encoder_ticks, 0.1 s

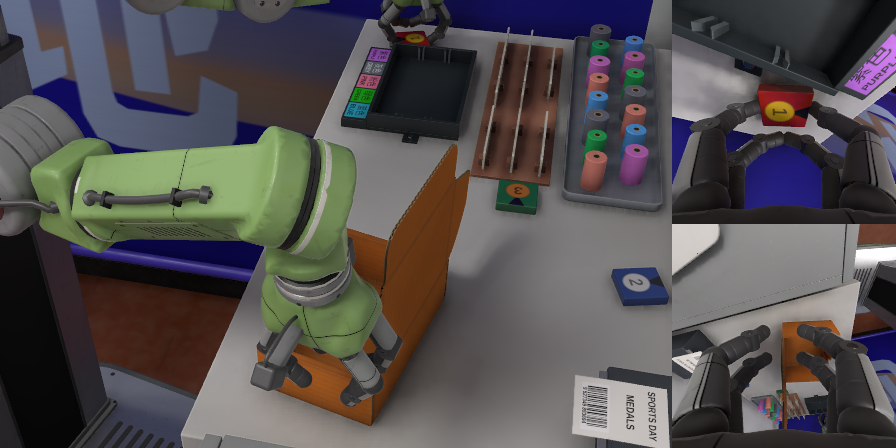R joints 8 4 83 27 131 154 -64, 550 -193 173, -1 26 -97, -100 3 2, 29, tips 18 -23 147, 18 22 147, -18 23 147, -18 -23 147. L joints 60 8 49 44 18 -111 8, 285 692 21, -18 29 -94, -84 -54 0, 49, tips 18 33 146, 18 -32 146, -18 -6 138, -18 6 138. Torso joints 684. Base. Camera 795 -706 805, -33 70 -63, 91 42 -1
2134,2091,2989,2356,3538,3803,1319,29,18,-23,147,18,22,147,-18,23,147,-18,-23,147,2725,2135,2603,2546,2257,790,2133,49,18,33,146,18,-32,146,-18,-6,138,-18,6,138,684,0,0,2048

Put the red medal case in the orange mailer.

2134,2090,2990,2356,3538,3803,1319,29,18,-23,147,18,23,147,-18,23,147,-18,-23,147,2725,2127,2644,2551,2283,738,2149,34,18,7,139,18,3,134,-18,2,135,-18,-3,136,684,0,0,2048
